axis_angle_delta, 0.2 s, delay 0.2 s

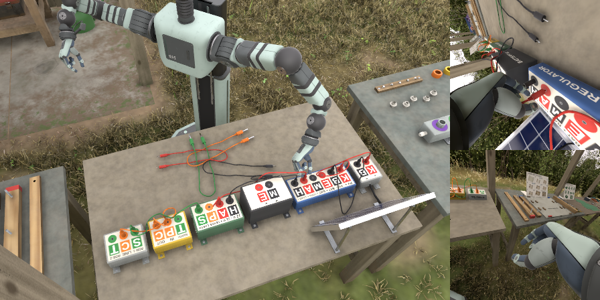R 350 -367 255, 5 53 -85, 99 -10 0, 14, tips 12 21 104, 13 58 105, 6 36 62, -8 34 55. L 309 654 102, 40 60 -69, -70 69 20, 10, tips 13 -23 104, 13 -55 105, 5 -37 62, -8 -34 56. Base. Camera 1078 703 1238, -52 -27 -81, -46 89 0

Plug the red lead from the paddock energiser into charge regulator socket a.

right position: 0.0 0.0 0.0; rotation: 0.99 -0.02 0.16 0.1; gripper: 1.4; thumb: 0.0 0.0 0.0; index: 0.0 0.0 0.0; middle: 0.0 0.0 0.0; ring: 0.0 0.0 0.0
left position: 0.0 0.0 0.2; rotation: 0.57 0.82 0.00 1.2; gripper: 1.0; thumb: 0.0 0.0 0.0; index: 0.0 0.0 0.0; middle: 0.0 0.0 0.0; ring: 0.0 0.0 0.0
base: 0.0 0.0 0.0
